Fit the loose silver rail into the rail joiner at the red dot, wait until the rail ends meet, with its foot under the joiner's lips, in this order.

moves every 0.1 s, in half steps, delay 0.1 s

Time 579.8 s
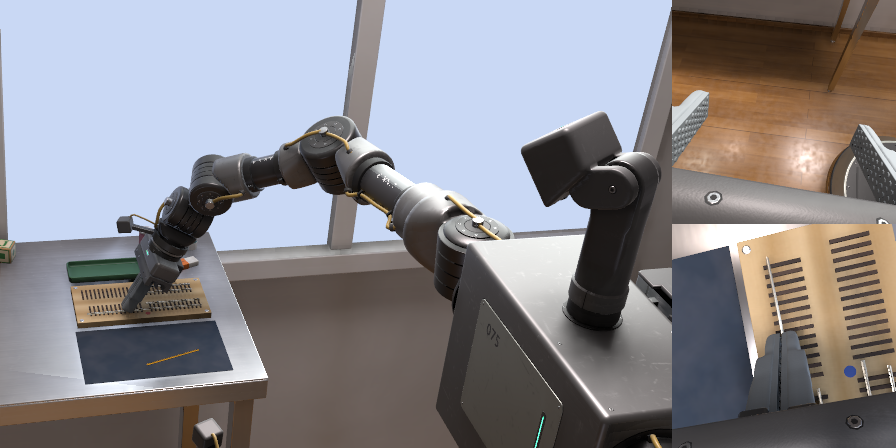C529 R441791672454588486470500595000e526700662 L484733486470568567595516526110e539701391

R501502501503496500500
R501502501506492500500
R501502501506490500500
R501502501504492502500
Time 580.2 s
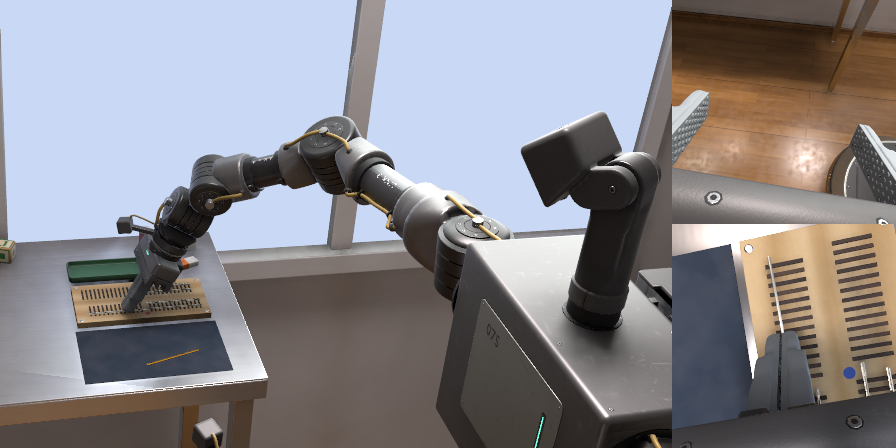C529 R441791672454588486467498594000e526700662 L484733486470568567595516526110e539701391

hold
hold
R503502503499502499500
R503502503499504499500
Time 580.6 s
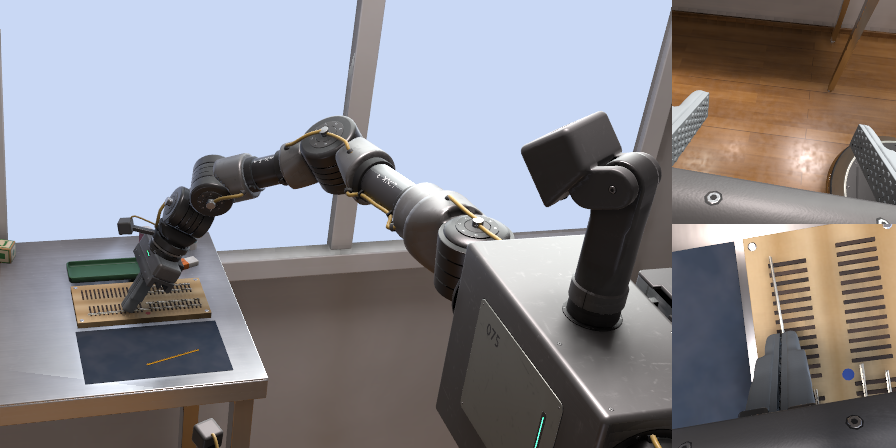C529 R441791672454588486464496593000e526700662 L484733486470568567595516526110e539701391

R501502501499504499500
R500502503
hold
hold
R501502501499504499500
